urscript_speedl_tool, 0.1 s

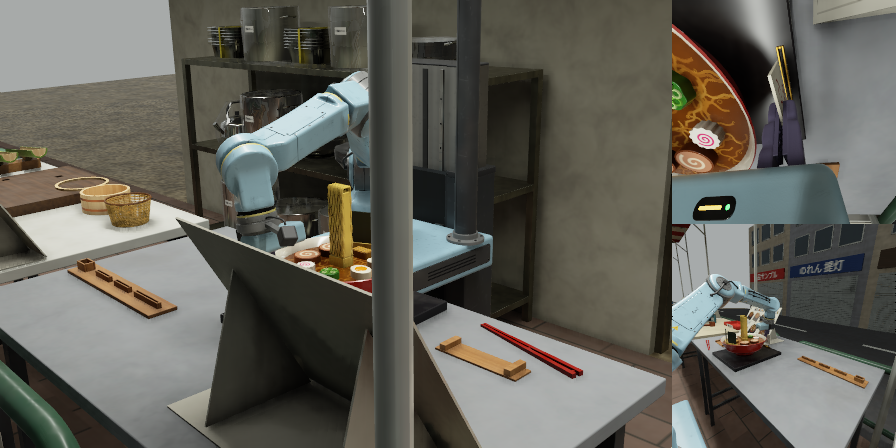R -119 443 1136, 15 98 -14, -69 0 -72, 1. Base. Camera 540, -1 29 96, 100 3 0

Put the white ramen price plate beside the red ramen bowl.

speedl(in_tool([0.002, -0.003, 0.026, -0.02, -0.02, 0.03]), a=5)
rq_move(254)
set_base([0.000, 0.000, 0.00])
